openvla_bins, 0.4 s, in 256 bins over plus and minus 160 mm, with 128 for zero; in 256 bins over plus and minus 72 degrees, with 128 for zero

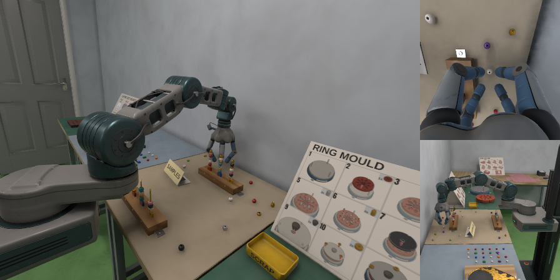R 52 91 965, -7 95 30, 100 9 -3, 37, tips 0 -28 158, 28 0 158, 0 28 158, -28 0 158. Base. Camera 442, 7 -95 -31

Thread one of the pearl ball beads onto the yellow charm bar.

128 137 132 128 129 128 59 128 128 128 128 128 128 128 128 128 128 128 128 128 128 128
